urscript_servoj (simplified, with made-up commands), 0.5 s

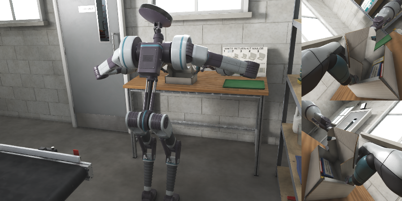R joints 78 63 -64 114 102 -7 -44, 730 -121 948, 52 48 -70, 32 65 69, 61, tips 23 19 154, 30 101 154, 6 99 155. L joints 70 56 -50 108 120 -23 -67, 746 111 948, 45 -55 -70, -22 69 -69, 61, tips 23 -19 153, 30 -101 155, 6 -99 154. Torso joints 413. Base. Camera -1723 -639 1519, 88 34 -33, 34 -94 -5
right: servoj([1.3655, 1.0919, -1.1158, 1.9967, 1.7858, -0.1227, -0.7709])
right: rq_move(125)
right: set_thumb([0.023, 0.019, 0.154])
right: set_index([0.030, 0.101, 0.154])
right: set_middle([0.006, 0.099, 0.155])
left: servoj([1.2237, 0.9696, -0.8673, 1.8763, 2.0964, -0.3991, -1.1664])
left: rq_move(125)
left: set_thumb([0.023, -0.019, 0.153])
left: set_index([0.030, -0.101, 0.155])
left: set_middle([0.006, -0.099, 0.154])
set_torso([0.413])
set_base([0.000, 0.000, 0.0000])

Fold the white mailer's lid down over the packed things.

right: servoj([1.2204, 1.0027, -0.8738, 1.8451, 2.1016, -0.5889, -1.0924])
right: rq_move(123)
right: set_thumb([0.021, 0.017, 0.154])
right: set_index([0.030, 0.098, 0.155])
right: set_middle([0.006, 0.099, 0.154])
left: servoj([1.2694, 0.9119, -0.8629, 1.7061, 2.2001, -0.7848, -1.2430])
left: rq_move(123)
left: set_thumb([0.021, -0.018, 0.153])
left: set_index([0.031, -0.098, 0.155])
left: set_middle([0.006, -0.099, 0.155])
set_base([0.000, 0.000, -0.0003])
